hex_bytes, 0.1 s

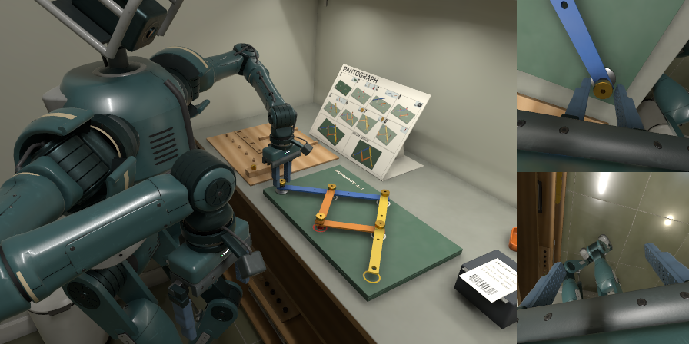R -73 445 376, 0 100 0, -58 0 -82, 110. L 52 617 967, 0 100 0, -78 0 -63, 33. Base. Camera 676, -2 52 86, 100 3 0

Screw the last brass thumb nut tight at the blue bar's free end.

8008008008008008000007F98017F38017FA52FB37800800800
